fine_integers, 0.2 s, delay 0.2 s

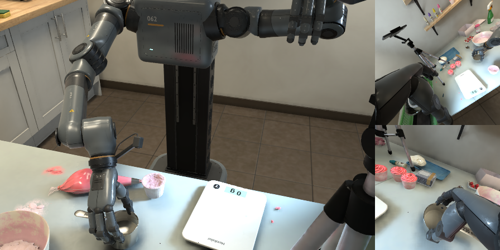R 750 82 50, -2 34 -94, 100 5 -1, 69, tips 16 6 124, 28 90 125, 6 93 125, -16 86 121. L 452 404 452, 0 0 -100, -100 0 0, 96, tips 17 13 122, 29 -106 123, 6 -107 125, -18 -107 121. Camera 1218 372 670, -81 -23 -54, -28 96 0
74961,8209,5042,-19720,-20784,-3396,6906,1594,585,12359,2751,8998,12477,560,9284,12466,-1608,8588,12101,45220,40433,45154,22196,-22222,-2,9600,1684,1263,12196,2906,-10598,12349,560,-10690,12459,-1799,-10702,12099

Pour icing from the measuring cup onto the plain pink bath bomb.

74955,8209,5021,-19719,-20786,-3403,5376,1852,3447,12038,2652,7314,12466,560,8076,12430,-1608,8188,12101,45210,40445,45152,22198,-22223,-1,9600,1684,1263,12196,2906,-10598,12349,560,-10690,12459,-1799,-10702,12099
